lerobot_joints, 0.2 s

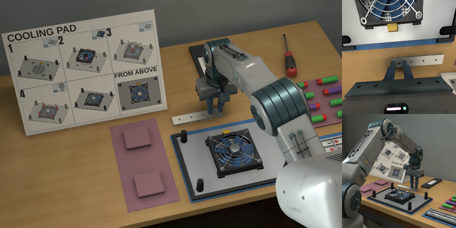R joints -37 54 -17 68 16 60 1, 632 300 27, 0 -1 -100, -31 95 -1, 20. Torso joints 453. Base. Camera -353 355 1181, 64 5 -77, 7 -100 -1
{"j1.pos": -36.8, "j2.pos": 54.4, "j3.pos": -17.0, "j4.pos": 67.7, "j5.pos": 15.5, "j6.pos": 60.4, "j7.pos": 0.7, "grip.pos": 19, "t1.pos": 453.2, "forward.pos": 0.0, "left.pos": 0.0, "turn_left.pos": 0.0}

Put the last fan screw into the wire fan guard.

{"j1.pos": -36.9, "j2.pos": 54.5, "j3.pos": -17.0, "j4.pos": 68.0, "j5.pos": 15.6, "j6.pos": 59.9, "j7.pos": 0.9, "grip.pos": 19, "t1.pos": 453.2, "forward.pos": 0.0, "left.pos": 0.1, "turn_left.pos": 0.0}
